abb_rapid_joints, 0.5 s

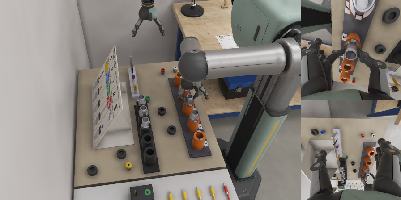R joints 136 71 -140 120 -78 9 -47, 418 -409 1135, 0 1 -100, -100 1 0, 126, tips 0 -75 145, 23 74 147, 0 74 147, -23 74 147. L joints 90 -4 -116 111 -64 -5 23, 297 -57 979, -9 -1 -100, 100 1 -9, 24, tips 0 22 144, 23 -78 145, 0 -19 146, -23 -77 145. Torso joints 907. Base. Camera 707 760 1951, -17 -65 -74, -97 24 1
T_ROB_R: MoveAbsJ [135.6,71.5,-139.8,119.6,-78.1,8.8,-46.6], vmax, fine, tool0;
T_ROB_R: g_MoveTo 126.1;
T_ROB_R: Set_thumb [0.0,-75.3,145.1];
T_ROB_R: Set_index [23.0,73.7,146.7];
T_ROB_R: Set_middle [0.0,73.7,146.7];
T_ROB_R: Set_ring [-23.0,73.7,146.7];
T_ROB_L: MoveAbsJ [89.7,-3.6,-115.6,111.1,-63.6,-4.8,23.0], vmax, fine, tool0;
T_ROB_L: g_MoveTo 24.1;
T_ROB_L: Set_thumb [0.0,22.4,144.5];
T_ROB_L: Set_index [23.0,-77.7,144.9];
T_ROB_L: Set_middle [0.0,-19.5,146.3];
T_ROB_L: Set_ring [-23.0,-77.5,145.0];
Set_torso [906.5];
Set_base [0.0,0.0,0.0];

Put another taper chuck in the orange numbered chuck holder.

T_ROB_R: MoveAbsJ [135.6,71.4,-139.8,119.5,-78.2,8.9,-46.7], vmax, fine, tool0;
T_ROB_R: Set_index [23.0,73.6,146.8];
T_ROB_L: MoveAbsJ [89.8,-3.5,-115.6,111.1,-63.6,-4.7,23.0], vmax, fine, tool0;
T_ROB_L: g_MoveTo 31.6;
T_ROB_L: Set_thumb [0.0,27.2,144.6];
T_ROB_L: Set_index [23.0,-77.2,145.0];
T_ROB_L: Set_middle [0.0,-24.1,146.1];
T_ROB_L: Set_ring [-23.0,-78.0,145.2];
Set_base [0.0,0.1,0.0];
